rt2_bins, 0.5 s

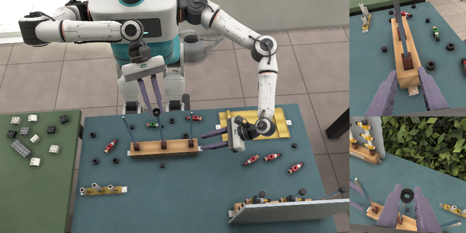R 505 91 1065, 67 21 -71, 30 -95 0, 24. L 503 261 785, -3 -83 -56, -100 3 0, 40. Base. Camera 943 182 1835, -47 -3 -88, 1 100 -4

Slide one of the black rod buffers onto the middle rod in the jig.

0 128 128 128 128 128 128 255 129 133 128 132 128 123 67 128 128 128
